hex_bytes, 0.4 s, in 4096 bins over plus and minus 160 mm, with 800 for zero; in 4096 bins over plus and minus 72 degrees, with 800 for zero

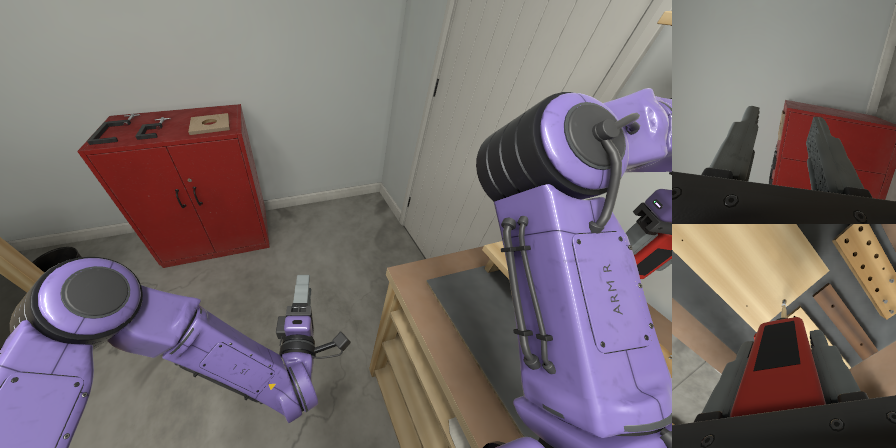R 525 358 300, 0 100 1, 97 0 -25, 46. L -74 528 352, 0 -2 100, 0 100 2, 44. Base. Head -15 43. Camera 656, 0 68 73, 100 0 0

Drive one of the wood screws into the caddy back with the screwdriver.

8058068768008008009CD800800800800800800876800800800800800
